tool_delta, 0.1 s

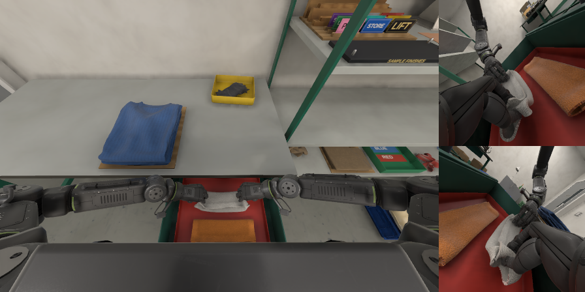R 91 612 169, -28 96 6, -96 -28 -2, 8, tips 12 23 104, 18 44 106, 4 43 108, -10 39 102, -24 40 92. L -68 612 163, 28 96 7, -96 28 1, 6, tips 12 -24 104, 18 -43 106, 2 -42 107, -11 -39 103, -23 -40 92. Base. Head 0 54. Camera 684, 0 82 58, 100 0 0

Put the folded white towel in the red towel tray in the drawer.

R501493523500500500492t504536483i497476488m501485492r501496498l500500500 L501507523500500500495t504468485i497522489m503513492r500500499l499500500 B500500500
